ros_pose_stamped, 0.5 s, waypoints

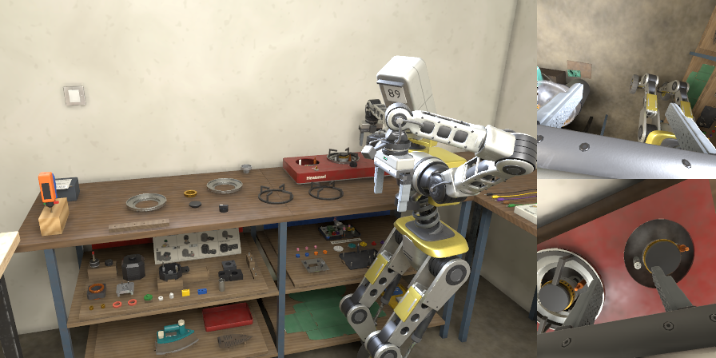R -190 -756 144, -3 -18 -98, -99 14 0, 65. L 321 346 344, 0 0 -100, 0 -100 0, 110. Base. Camera 893 1283 789, -24 -90 -35, -97 26 1
right_pose: {position: {x: -0.1905, y: -0.7564, z: 0.1440}, orientation: {x: 0.653, y: -0.752, z: 0.058, w: 0.068}}
right_gripper: {position: 0.0653}
left_pose: {position: {x: 0.3210, y: 0.3460, z: 0.3440}, orientation: {x: -1.000, y: -0.001, z: -0.001, w: 0.000}}
left_gripper: {position: 0.1100}
base: {forward: 0.0000, left: 0.0000, turn_left: 0.000}

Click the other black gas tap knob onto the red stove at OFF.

right_pose: {position: {x: -0.1906, y: -0.7564, z: 0.1440}, orientation: {x: 0.653, y: -0.752, z: 0.058, w: 0.068}}
left_pose: {position: {x: 0.3209, y: 0.3460, z: 0.3441}, orientation: {x: -1.000, y: -0.001, z: 0.000, w: 0.000}}
base: {forward: 0.0743, left: 0.0000, turn_left: 0.000}
